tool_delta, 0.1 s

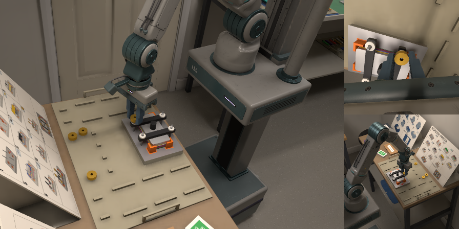R -16 662 721, 1 100 0, -75 0 66, 25. Base. Camera 746, 9 66 75, 99 -14 0

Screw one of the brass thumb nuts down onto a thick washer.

R498499504500499557490 B500500500
